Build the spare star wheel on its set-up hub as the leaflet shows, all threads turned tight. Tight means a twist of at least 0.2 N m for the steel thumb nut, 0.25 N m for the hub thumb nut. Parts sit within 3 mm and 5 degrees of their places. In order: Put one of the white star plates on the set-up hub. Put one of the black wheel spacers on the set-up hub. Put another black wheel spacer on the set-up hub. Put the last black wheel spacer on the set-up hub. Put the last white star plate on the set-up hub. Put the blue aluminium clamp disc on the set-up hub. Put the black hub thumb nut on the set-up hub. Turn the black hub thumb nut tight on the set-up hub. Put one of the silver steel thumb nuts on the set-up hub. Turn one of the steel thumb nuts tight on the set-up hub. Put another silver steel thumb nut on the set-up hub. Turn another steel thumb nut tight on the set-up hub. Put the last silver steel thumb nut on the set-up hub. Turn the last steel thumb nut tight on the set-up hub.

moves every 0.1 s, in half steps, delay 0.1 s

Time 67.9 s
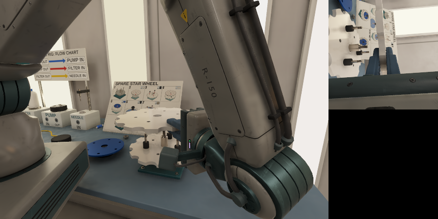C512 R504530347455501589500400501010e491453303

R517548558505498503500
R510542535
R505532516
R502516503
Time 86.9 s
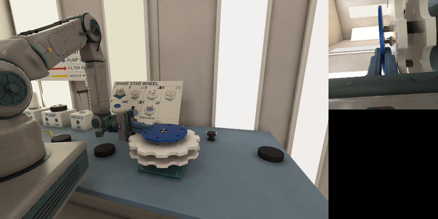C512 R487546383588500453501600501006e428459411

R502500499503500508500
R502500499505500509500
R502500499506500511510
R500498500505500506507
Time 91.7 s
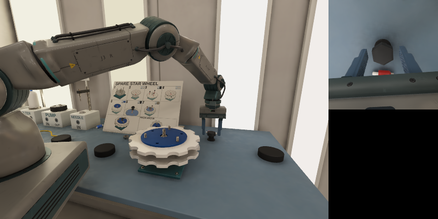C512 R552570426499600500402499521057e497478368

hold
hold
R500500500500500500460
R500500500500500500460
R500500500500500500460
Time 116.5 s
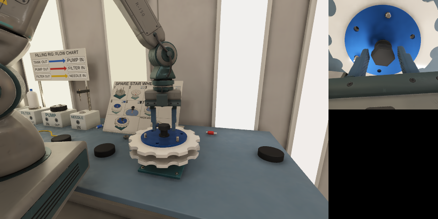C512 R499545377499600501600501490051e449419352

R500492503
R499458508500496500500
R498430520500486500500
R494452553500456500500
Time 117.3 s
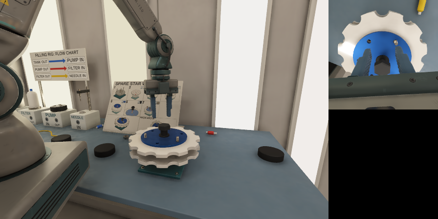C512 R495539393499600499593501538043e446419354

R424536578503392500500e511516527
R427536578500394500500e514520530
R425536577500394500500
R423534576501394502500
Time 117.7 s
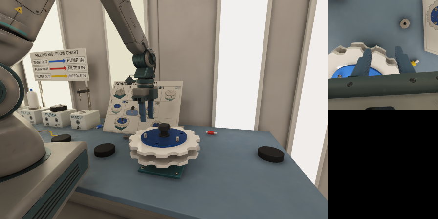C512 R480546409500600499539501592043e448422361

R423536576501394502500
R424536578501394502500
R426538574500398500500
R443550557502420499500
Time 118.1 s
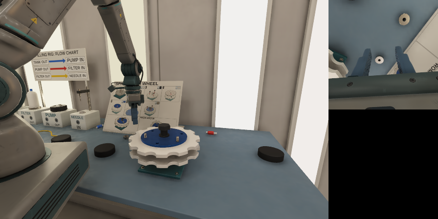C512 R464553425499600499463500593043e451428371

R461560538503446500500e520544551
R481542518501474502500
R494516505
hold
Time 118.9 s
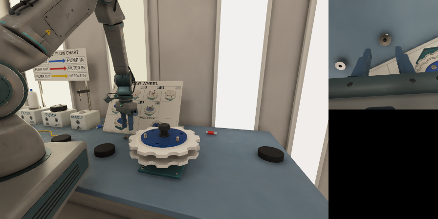C512 R454564434500600500427500568043e454436381

R491518495
R483536491
R485548494
R493548498
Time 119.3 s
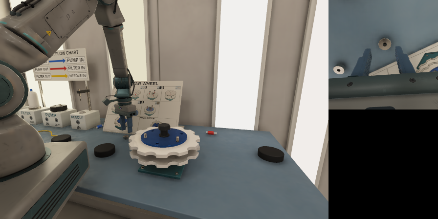C512 R452569433500600500427500568043e453439385

R499532498
hold
R500500500
hold
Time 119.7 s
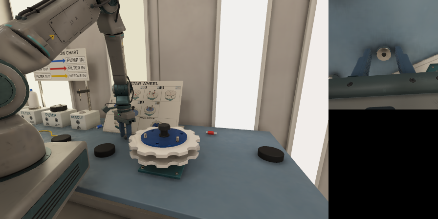C512 R452574433500600500427500568043e453441387

hold
hold
R500498500500500500460
R500500500500500500460
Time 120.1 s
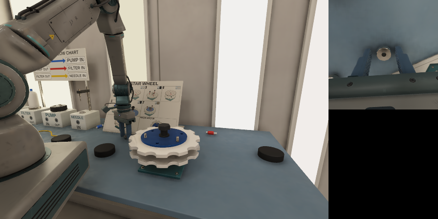C512 R452574433500600500427500568039e453441387

R500500500500500500475
hold
R500494500
R505472496500498500500
R514446489500490500500
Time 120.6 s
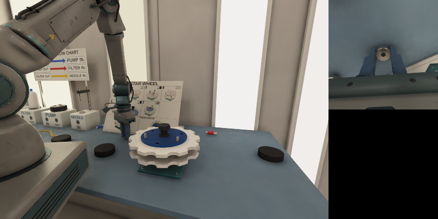C512 R452573433500600500427500568025e453439386

R539434469500458500500
R563434451500426500500
R577440439500412500500e556472400
R579442438500412500500
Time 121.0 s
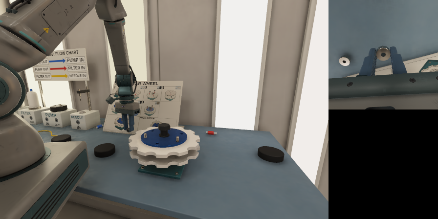C512 R462560425500600500407500537025e460432369

R579444438500412500500
R579446438500410500500
R579446438500410500500
R580446437500410500500
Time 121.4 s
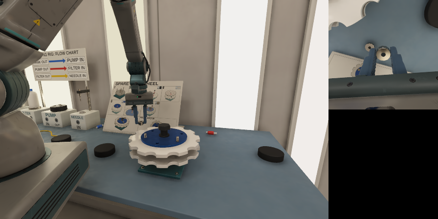C512 R478548412500600500403500474025e467428348

R582448436500408500500e526500403
R583456434500408500500e530510405
R585478433500404500500e539524413
R580500437502408499500
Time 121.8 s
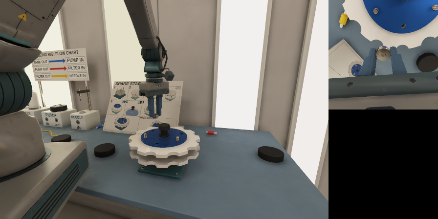C512 R495538399500600500440500420025e474430329

R552508459502440499500
R520504484
R501500502499496498500
hold
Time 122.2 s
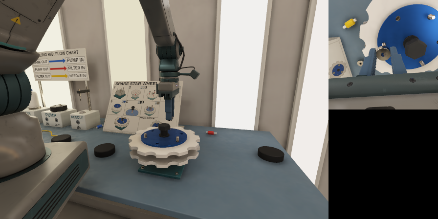C512 R504539392500600500472501404025e477433323

R500500500
hold
hold
R499504498
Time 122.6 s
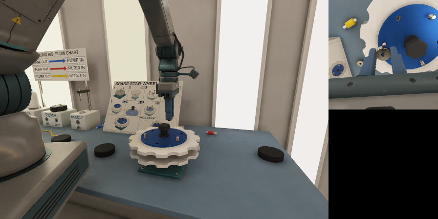C512 R504539392501600500472500404025e477433323

R500510497
R500512497
R500512500
R500510500
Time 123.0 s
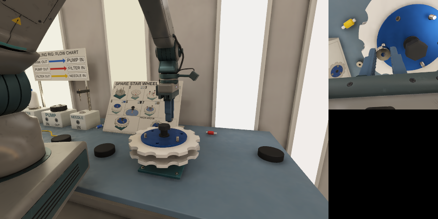C512 R504541391500600500472500404025e478434323

R499510498
R497510500
R497512500
R498512501
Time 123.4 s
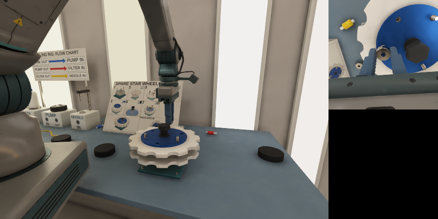C512 R504543391501600500472500404025e479434324

R498512501
R498510501
R497510500
R499512498
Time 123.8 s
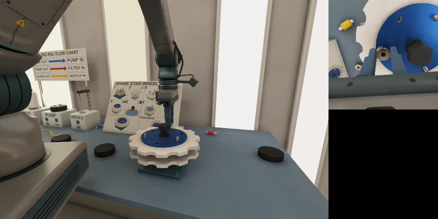C512 R504546392501600500472500404025e480435325

R499512498
R499512498
R500500500
hold
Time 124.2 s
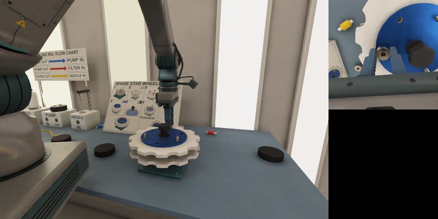C512 R504547392501600500472501404024e480436325

hold
hold
hold
hold
R497500500498546501500
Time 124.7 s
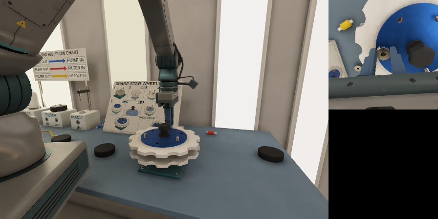C512 R504547392501600500472500404024e480436325

R499502498498594501500
R499502498498616501500
R499502498498616501500e473478534
R499502498498616501500
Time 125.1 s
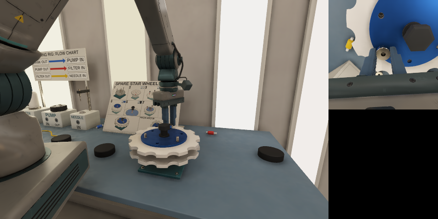C512 R504547392500600500420500440024e476432330

R499502498498618501500
R500502500498618501500e475486533
R500500500498616501500
R502500499500616500500
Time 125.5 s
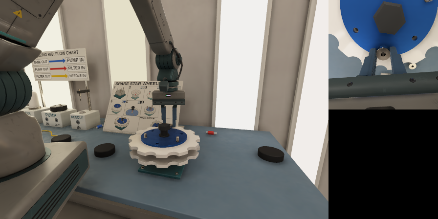C512 R504547392500600500402500521024e470428337

R502500499500618500500
R502500499500618500500e481492528
R502500499500616500500
R502500499500616500500
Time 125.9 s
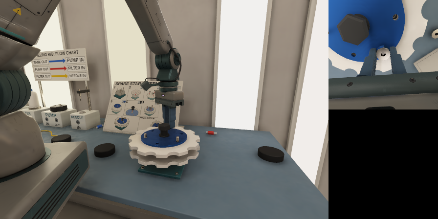C512 R504547392500600500460500592024e464425345

R503500498500618500500
R503500498500618500500
R503500498500616500500e484498525
R503500498500616500500
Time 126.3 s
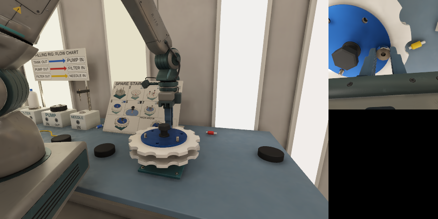C512 R503547392500600500533500594024e460424351

R502500496500618500500
R503500495500618500500
R503500495499616498500e483500524
R503500495499616498500
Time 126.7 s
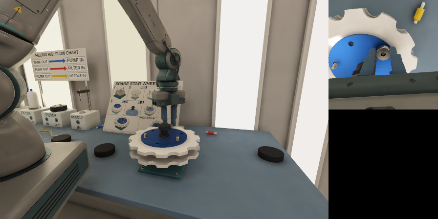C512 R503547392500600500596500528024e456424357

R503500495499618498500
R503500495499618498500
R503500495499602498511
R503500495499520498500e500500503
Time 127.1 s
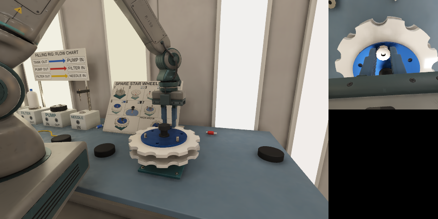C512 R504547392500600500586500449035e452424363

R500500497500432500500
R499500498500386500500
R498500501498376501500
R498500501498376501500
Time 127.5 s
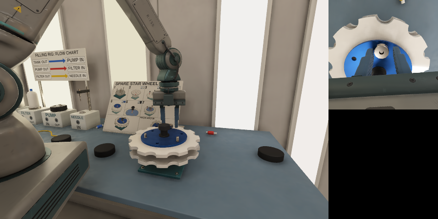C512 R504547391500600500600500500035e454424360

R498500501500376500500e524500469
R498500501500376500500
R500500500500376500500
R500502500500376500500
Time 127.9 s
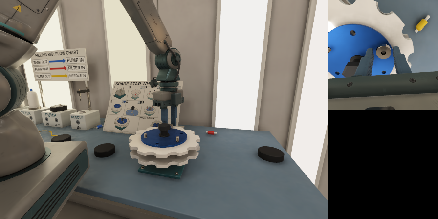C512 R504547391500600500552500585035e459424353

R500500500500376500500
R500500500500376500500e526508465
R500500500500378500500
R500500500500378500500
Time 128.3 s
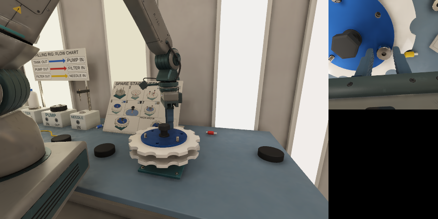C512 R504547391501600500466500594035e464425346

R498500501498376501500
R498500501498376501500
R500500500500376500500e529514462
R500500500500376500500
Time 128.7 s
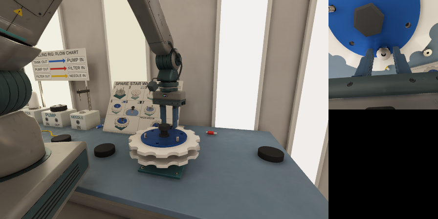C512 R504547392500600500409500542035e468427342

R500500500500378500500
R498500501500378500500
R498500501500376500500e532522460
R500500500501376502500
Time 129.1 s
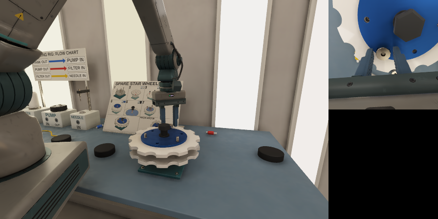C512 R504547392500600500416500446035e475431332

R500502500501378502500
R500502500502378499500
R497500500502384499500e530530464
R500500500500426500500
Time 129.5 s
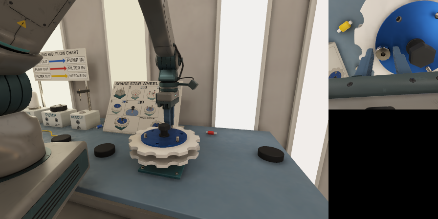C512 R504547391500600500488500401035e482437324

R500500500500472500500
hold
hold
R500500500500550500465
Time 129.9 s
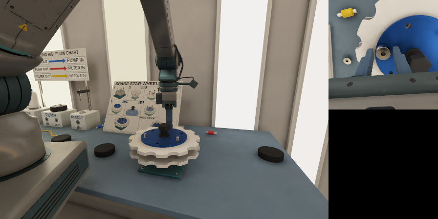C512 R504547391500600500500500400035e483438323

R500500500500600500500
R500500500500624500500e469470535
R500500497498624501500
R500500497498624501500
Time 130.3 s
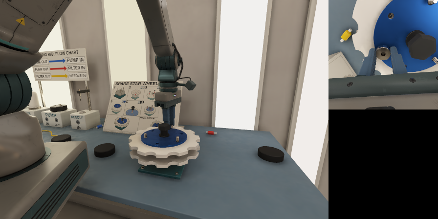C512 R504547392500600500429500429026e477433329

R500500497498624501500
R500500497498624501500e472480535
R500500497498624501500
R500500497498624501500
